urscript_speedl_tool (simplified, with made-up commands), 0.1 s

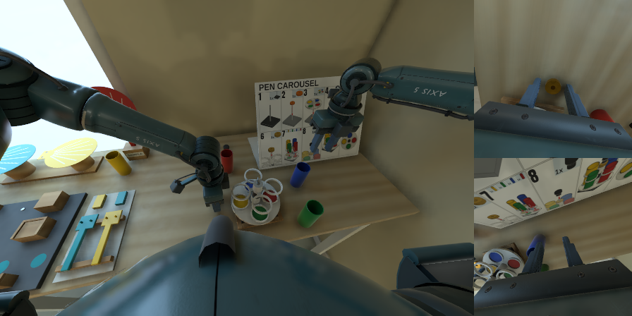R 261 336 359, -1 100 1, 100 0 9, 38. L -66 454 242, 1 100 0, -20 0 98, 48. Base. Head -5 47. Camera 471, 0 73 68, 100 0 0

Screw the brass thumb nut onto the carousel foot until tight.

right: speedl(in_tool([0.000, 0.000, 0.000, 0.00, 0.00, 0.00]), a=5)
right: rq_move(167)
left: speedl(in_tool([-0.001, -0.001, 0.005, 0.00, 0.00, 0.00]), a=5)
left: rq_move(214)
set_base([0.000, 0.000, 0.00])
set_head([0.00, 0.00])
